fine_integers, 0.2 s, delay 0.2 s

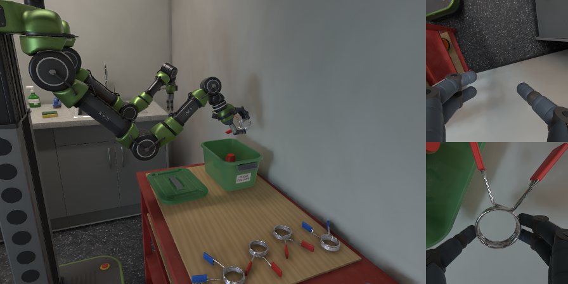R 781 -189 271, 85 16 -51, 36 53 77, 51, tips 0 -34 144, 12 35 146, -12 33 146. L 627 460 220, 0 -1 -100, 36 93 -1, 54, tips 0 36 146, 12 -35 147, -12 -35 147. Base. Camera 187 -1206 598, 38 86 -33, 92 -39 3
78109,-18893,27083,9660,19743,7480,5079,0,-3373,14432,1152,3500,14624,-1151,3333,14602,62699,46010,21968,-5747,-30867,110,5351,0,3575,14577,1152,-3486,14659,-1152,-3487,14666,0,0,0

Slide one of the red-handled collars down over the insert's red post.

78864,-12717,27288,2466,25490,4298,3606,0,-972,13746,1151,1418,14130,-1152,1347,14110,62691,46019,21967,-5747,-30870,102,5409,0,3568,14582,1152,-3537,14664,-1152,-3564,14671,3,-2,-2
